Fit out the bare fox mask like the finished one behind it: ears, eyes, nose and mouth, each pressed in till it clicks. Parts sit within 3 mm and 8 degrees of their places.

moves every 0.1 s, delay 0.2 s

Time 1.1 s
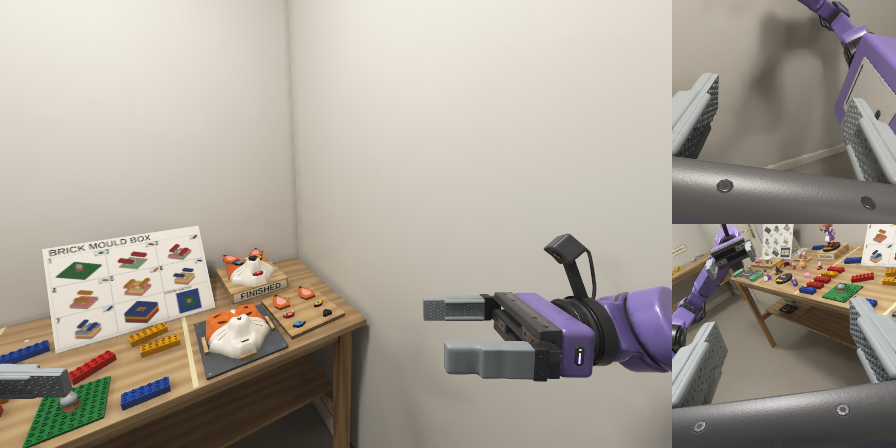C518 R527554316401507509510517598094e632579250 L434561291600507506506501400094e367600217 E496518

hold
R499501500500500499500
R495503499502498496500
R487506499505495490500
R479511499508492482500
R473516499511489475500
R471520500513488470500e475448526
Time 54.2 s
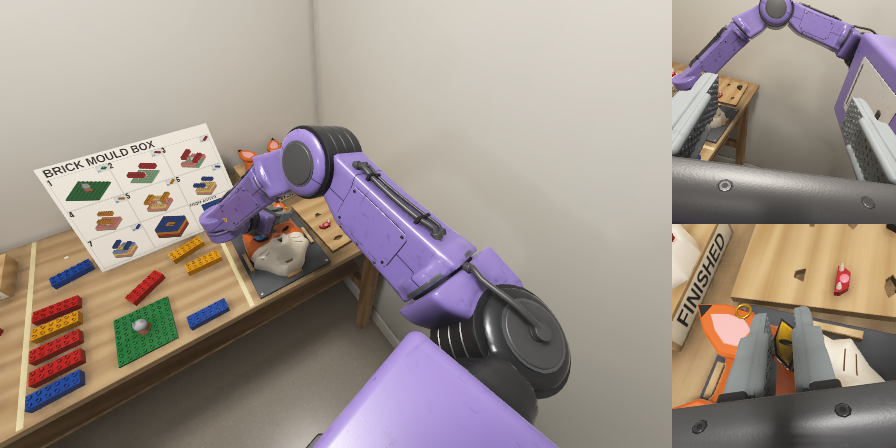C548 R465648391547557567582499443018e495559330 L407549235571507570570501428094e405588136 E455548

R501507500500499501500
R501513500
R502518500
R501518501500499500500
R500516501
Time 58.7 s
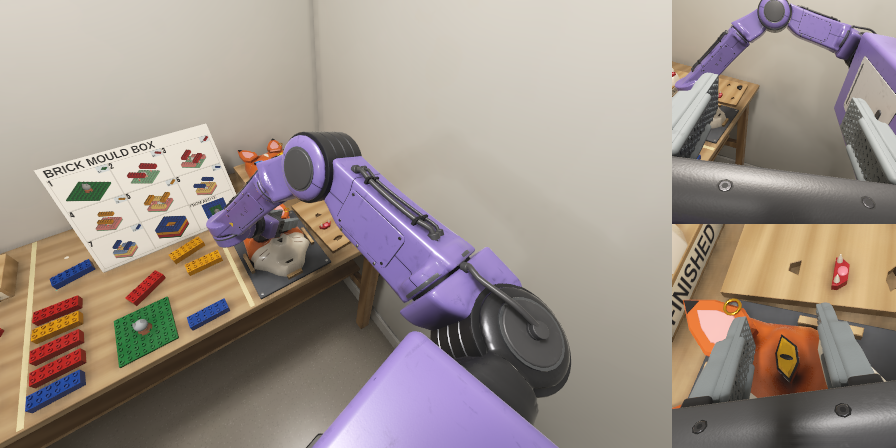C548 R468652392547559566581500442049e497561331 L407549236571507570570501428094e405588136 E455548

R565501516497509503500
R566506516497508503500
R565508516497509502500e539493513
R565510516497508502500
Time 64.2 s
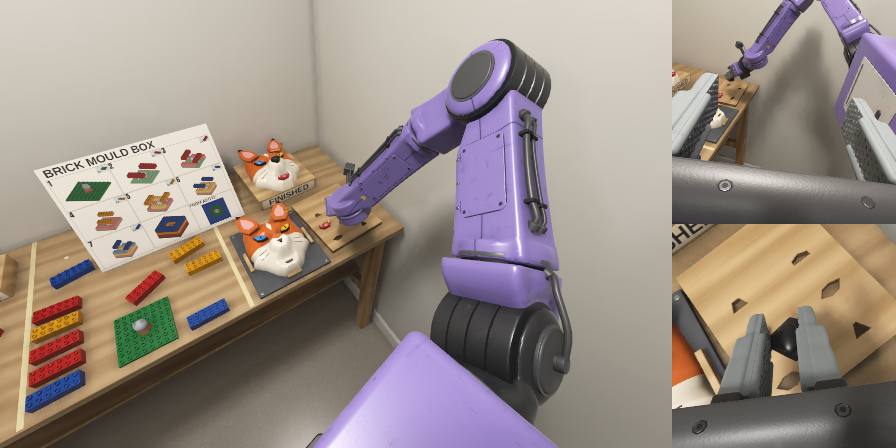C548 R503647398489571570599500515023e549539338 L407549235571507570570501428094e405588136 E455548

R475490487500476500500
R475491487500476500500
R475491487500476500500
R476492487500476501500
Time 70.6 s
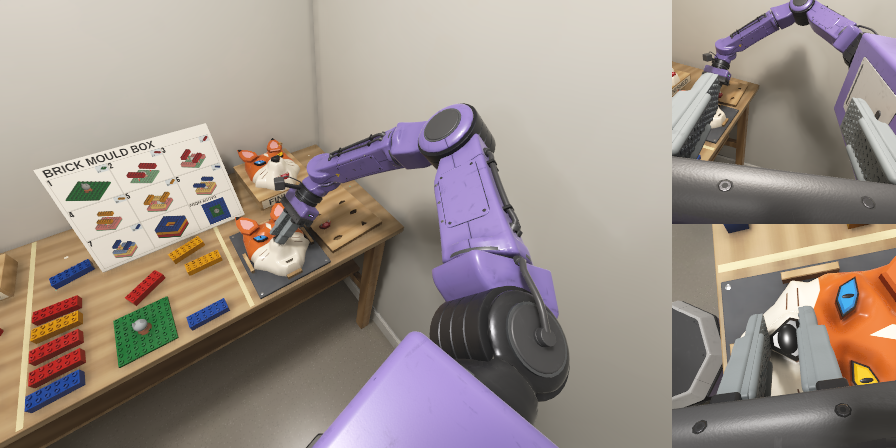C548 R461650370440571463448500585033e547563347 L407549235571507570570501428094e405588136 E455548

hold
hold
R501492500
R501484500500501500503e509494498
R501478502500506500500
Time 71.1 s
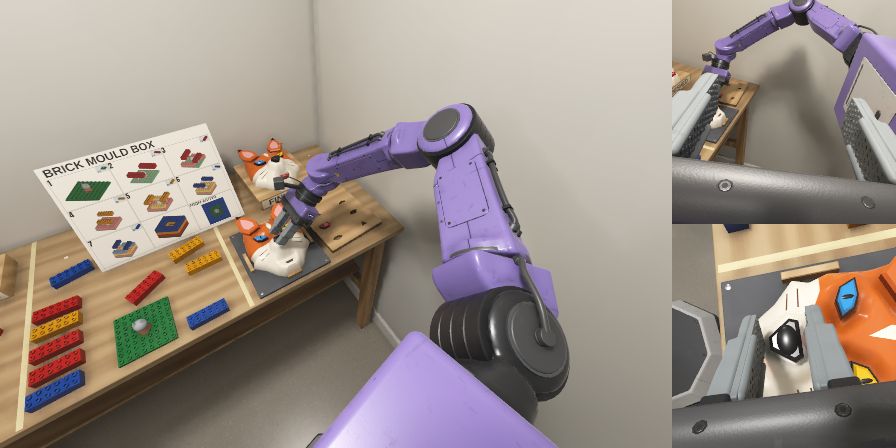C548 R461650370440571463448500585033e547563347 L407549235571507570570501428094e405588136 E455548

R502476505500513500511
R505480508500518500500
R507485511500521500509
R510491514500523500500
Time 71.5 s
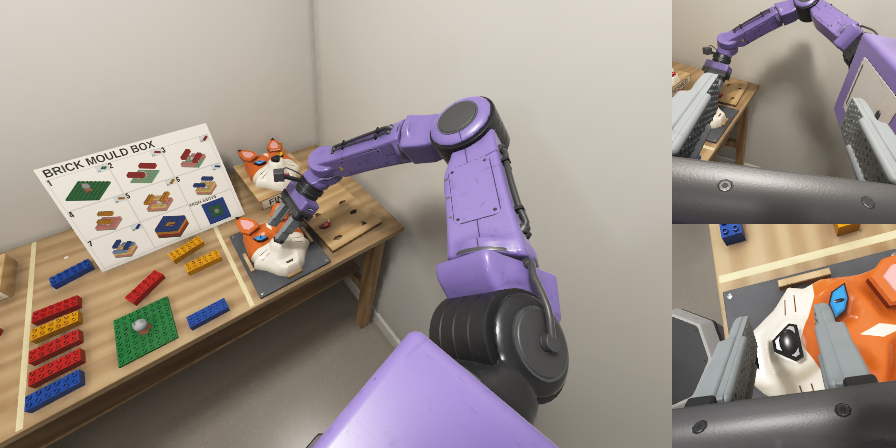C548 R461643371437571468455500589045e551559345 L407549235571507570570501428094e405588136 E455548

R512495516500523500510
R515498519500523500500
R518500521500523500506
R520503522500524500500
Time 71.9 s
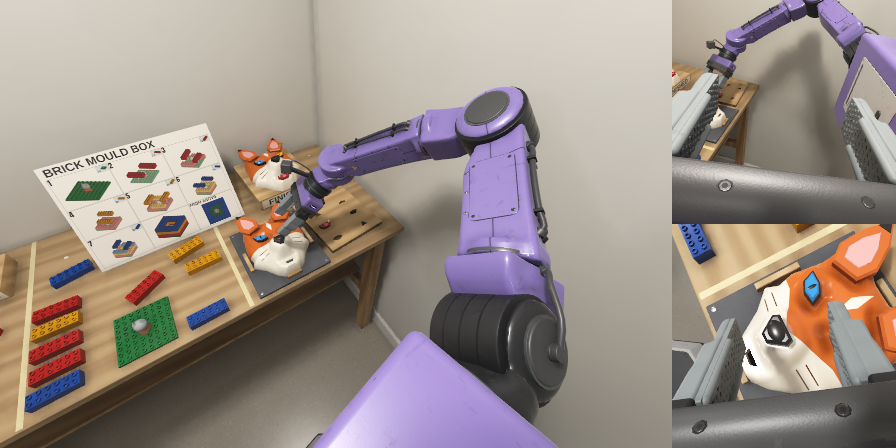C548 R465640375431571485479501598064e558555343 L407549235571507570570501428094e405588136 E455548

R521506523500524500500
R522508524500523500500
R522510524500523500500
R523512524500523500500
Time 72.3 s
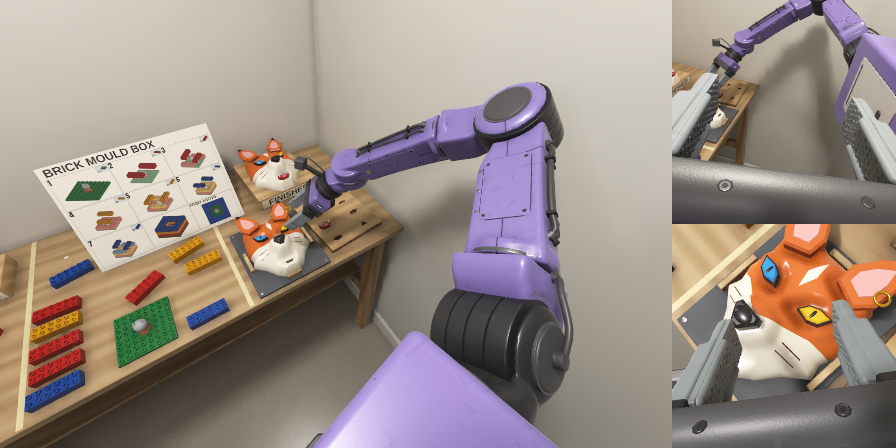C548 R471641383429571504506501600070e564552340 L407549235571507570570501428094e405588136 E455548

R523514524501524500500
R523516524501524500500
R523517523500523499500
R522518522500523499500
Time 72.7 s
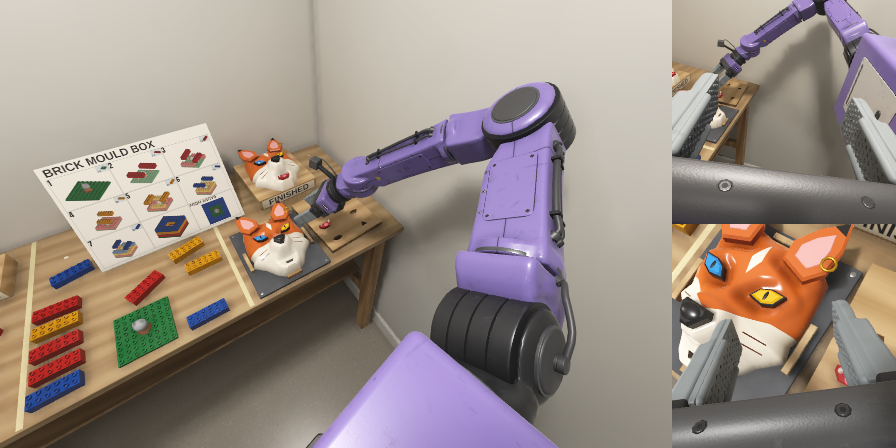C548 R478645391433571522532501595070e566552339 L407549235571507570570501428094e405588136 E455548

R521518520500523499500
R519517518500524500500
R517516516500524500500
R514514513501523500500e487501505
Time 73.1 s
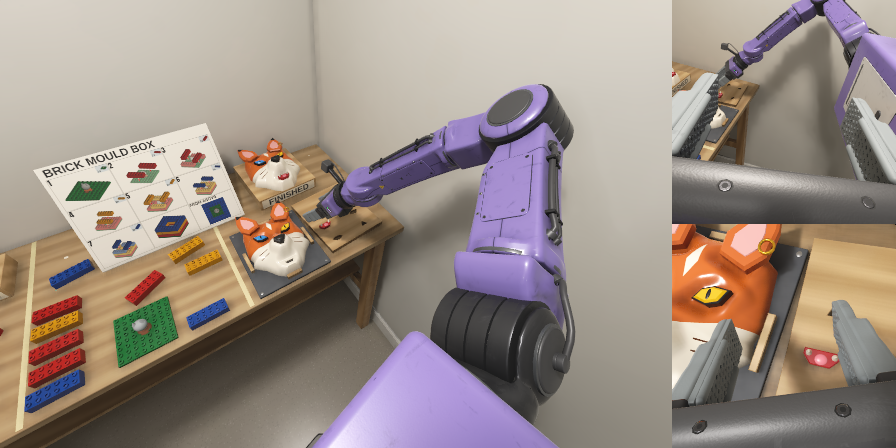C548 R486651398441571539556500583070e566553340 L407549235571507570570501428094e405588136 E455548

R512514510501521500500
R508511507500517500500
R505508505500513500500
R503505503500508500500
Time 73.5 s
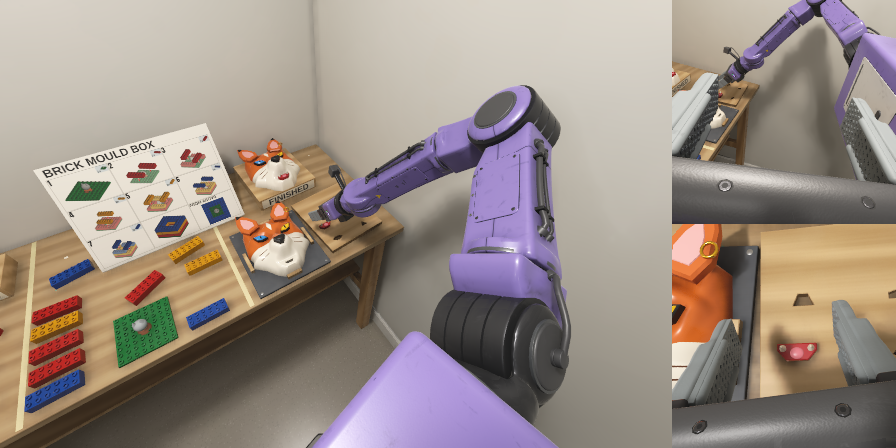C548 R490656402453571553575500566070e563554341 L407549235571507570570501428094e405588136 E455548

hold
hold
hold
hold
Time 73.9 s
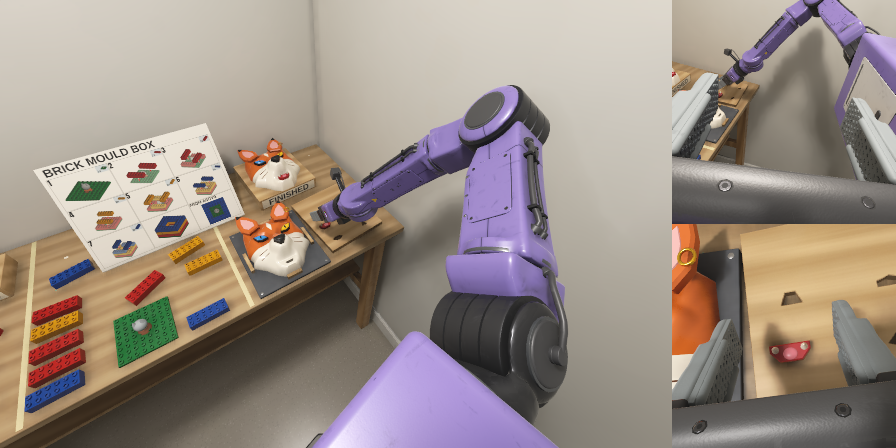C548 R492657403458571557581500559070e560554342 L407549235571507570570501428094e405588136 E455548

hold
R500506499500500500494
R499513499500500500486
R499520499
R499522499
R500521500
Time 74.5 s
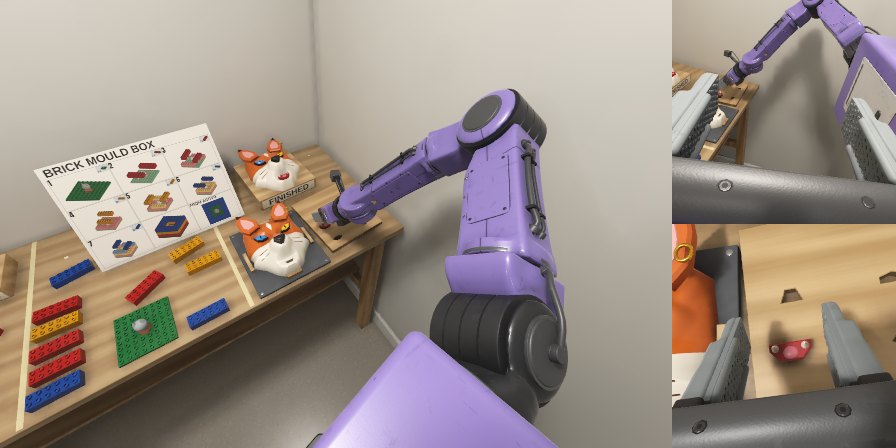C548 R491660403458571557581500559056e560556343 L407549236571507570570501428094e405588136 E455548

R500517499
R500513499
R500510500500500500497
R500507500500500500497
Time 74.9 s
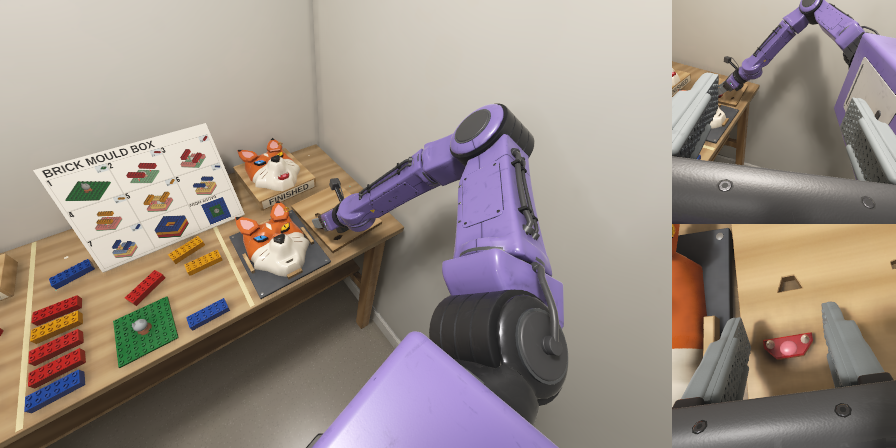C548 R491666403458571557581500559056e559562344 L407549235571507570570501428094e405588136 E455548

hold
hold
hold
R500500500500500500460
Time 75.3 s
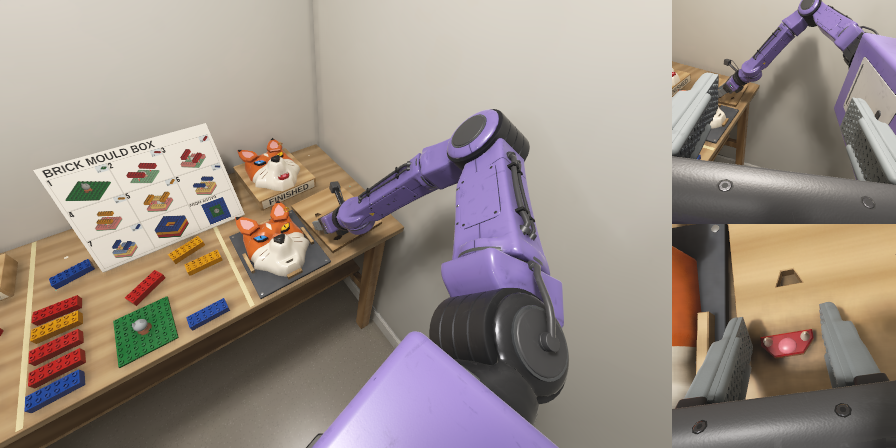C548 R491669403459571557581500559053e559564345 L407549235571507570570501428094e405588136 E455548

R500500500500500500460
R500500500500500500490
R500500500500500500490
R500500500500500500490
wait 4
R500493500
R499485499
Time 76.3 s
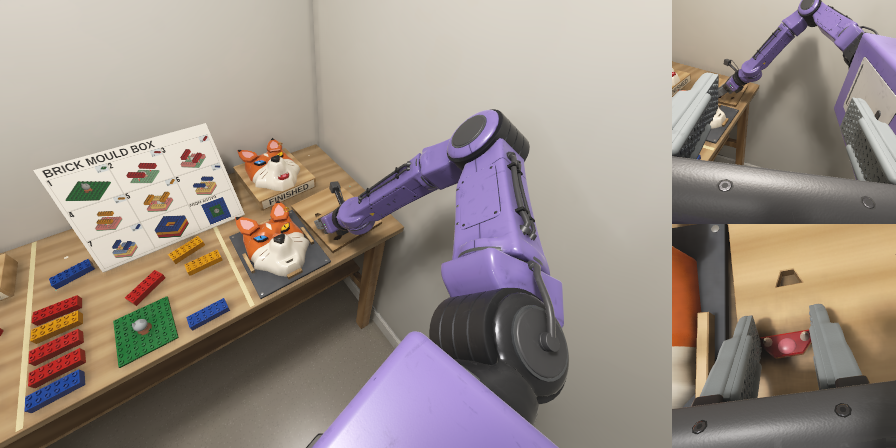C548 R491669403458571557581500559039e559564345 L407549235571507570570501428094e405588136 E455548

R497472495
R493463488500501500500e497464492
R485457476500502500500e489457490
R477457464500503500500
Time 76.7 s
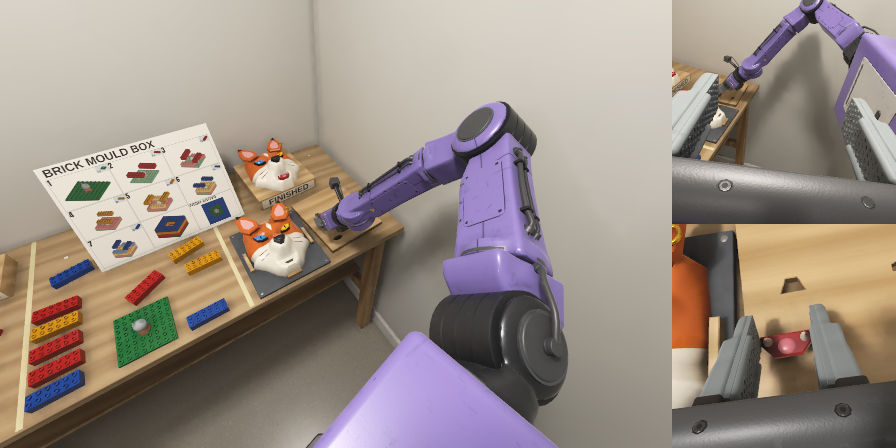C549 R490663402458571557581500559039e559561344 L407549235571507570570501428094e405588135 E455548

R471461453500503499500
R468467447500503499500
R466475443
R465483441500502500500e464477492
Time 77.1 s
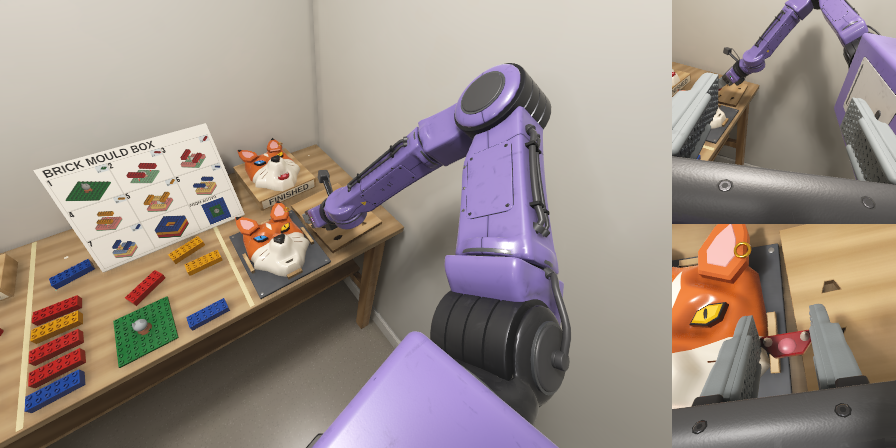C548 R483649390460571558582500557039e555547340 L407549236571507570570501428094e405588136 E455548

R466496444500503500500
R469509449
R477519463499502500500
R486522478
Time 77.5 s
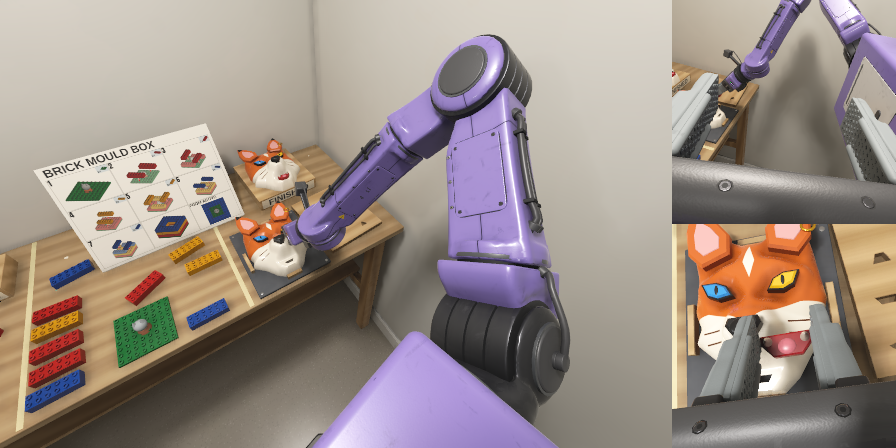C548 R472645372462571560584500554039e544538338 L407549236571507570570501428094e405588136 E455548

R494516490
hold
hold
hold
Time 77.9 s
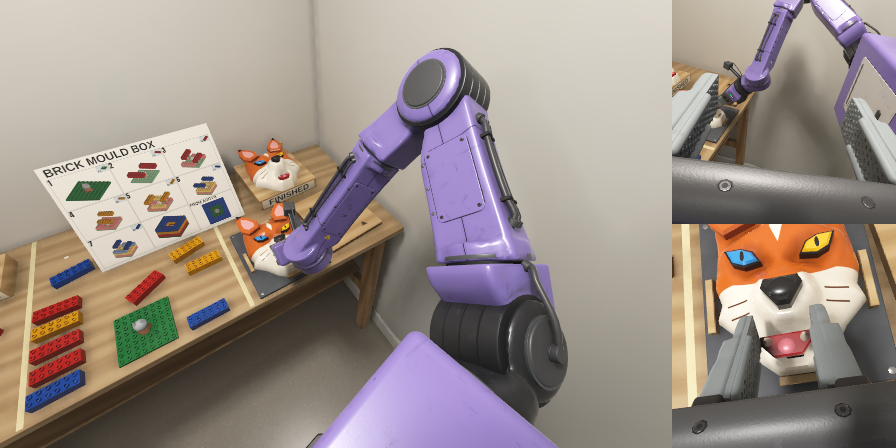C548 R467651364463571560585500553039e535542340 L407549235571507570570501428094e405588136 E455548

R500500500
hold
R501505500
R502512500501501500500
